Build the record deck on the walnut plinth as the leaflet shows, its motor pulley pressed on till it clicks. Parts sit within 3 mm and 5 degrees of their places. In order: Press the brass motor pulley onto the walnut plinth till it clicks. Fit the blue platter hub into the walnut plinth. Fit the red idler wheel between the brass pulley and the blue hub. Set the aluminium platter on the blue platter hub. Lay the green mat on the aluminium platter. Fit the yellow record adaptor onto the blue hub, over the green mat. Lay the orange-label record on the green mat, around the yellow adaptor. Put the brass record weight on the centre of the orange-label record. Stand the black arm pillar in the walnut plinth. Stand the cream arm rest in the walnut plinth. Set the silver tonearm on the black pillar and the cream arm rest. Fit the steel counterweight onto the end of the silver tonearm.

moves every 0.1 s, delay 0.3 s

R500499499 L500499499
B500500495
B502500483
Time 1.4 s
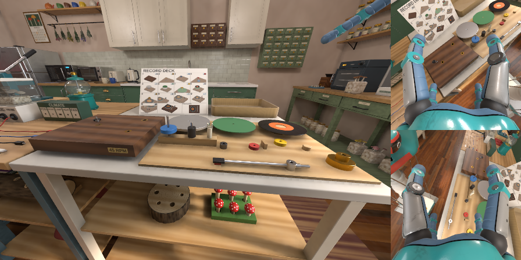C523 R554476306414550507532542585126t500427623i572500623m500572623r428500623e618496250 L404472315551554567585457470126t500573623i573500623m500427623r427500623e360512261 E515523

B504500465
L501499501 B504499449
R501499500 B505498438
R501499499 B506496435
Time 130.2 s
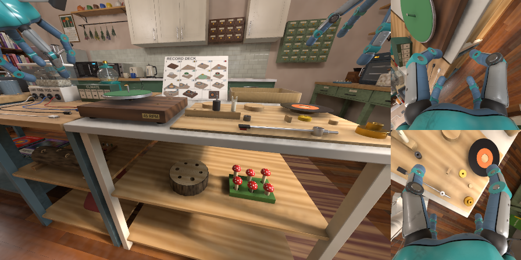C523 R582484331506588548592513463126t500427623i573500623m500573623r426500623e635450260 L418495332495584553588529461068t500541623i541500623m500459623r459500624e370482262 E492523

hold
R500500501 L500500502 B499503513
R501500500 L501500502 B501503491
B501503474
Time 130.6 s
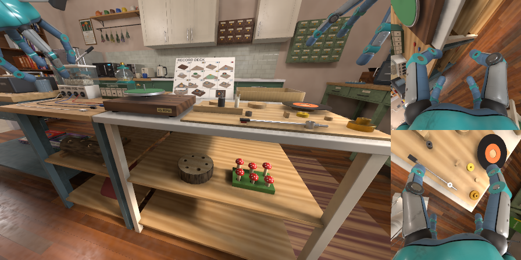C523 R582484331506588548592514463126t500427623i573500623m500573623r426500623e634450263 L419495332495584553588529461068t500541623i541500623m500459623r459500624e369482264 E492523

L502497498 B501503459
R501498499 B501501448
B501500439
R501499500 L501499501 B502499432
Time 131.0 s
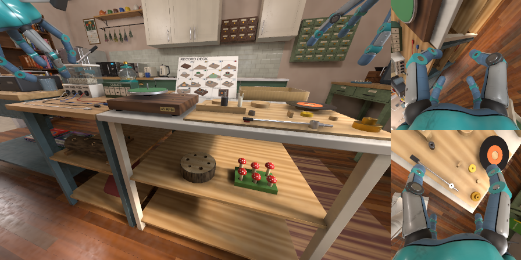C523 R582484330506588548592513463126t500427623i573500623m500573623r426500623e636450258 L419495332495585553588529461068t500541624i541500623m500459623r459500624e371482268 E492523

R500498498500501500500 B502496430
R500499500 B501494426
R501499500 B501492423
B501490424
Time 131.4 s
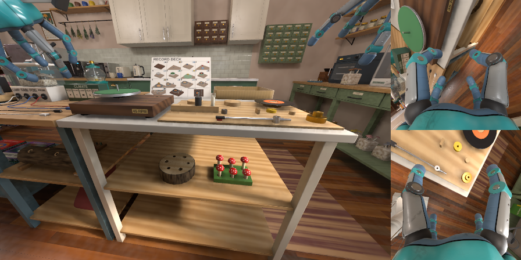C523 R582484330506588548592513463126t500427623i573500623m500573623r426500623e636450257 L419495333496585553588529461068t500541623i541500623m500459623r459500624e372482270 E492523

L501499500 B501487427
B501484431
B501482437
B500480446
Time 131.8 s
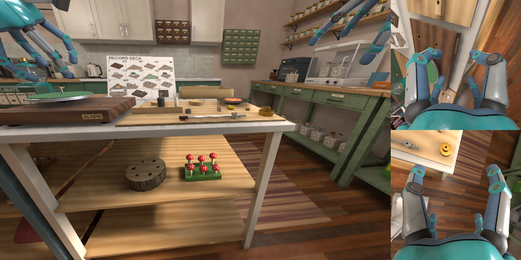C523 R583484330507588547592513462126t500427623i573500623m500573623r426500623e636450256 L419495333495585553588529461068t500541624i541500623m500459623r459500624e372482270 E492523

B500477453
R499499500 B500476456
B501474465
L499499499 B502473473
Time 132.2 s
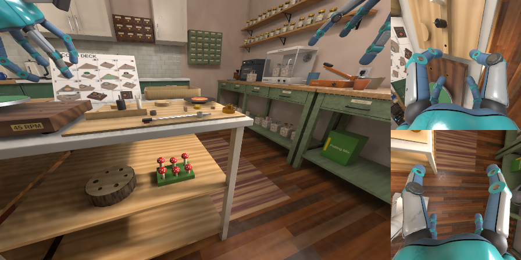C523 R583484330507588547592513463126t500427623i573500623m500573623r426500623e636450258 L419495333495585553588529461068t500541623i541500623m500459623r459500624e372482268 E492523

B503472484
R500498499500499500500 L499498498 B508471493
R500498499 B518470498
B532471515
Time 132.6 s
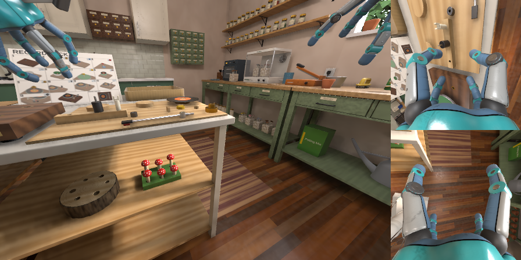C523 R582484330507588547592513462126t500427623i573500623m500573623r426500623e635450260 L419495333495585553588529461068t500541623i541500623m500459623r459500624e371482266 E492523

R497501505 B544472522
L498501502 B553473522
B559474521
L500498499 B564475521
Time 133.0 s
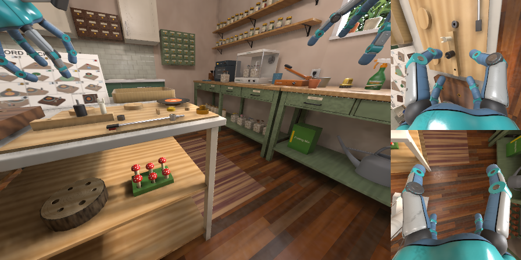C523 R582484331506588548592514463126t500427623i573500623m500573623r426500623e635450263 L419495332495584553588529461068t500541623i541500623m500459623r459500624e370482268 E492523

B566476521
B565477521
B560478522
B552478522
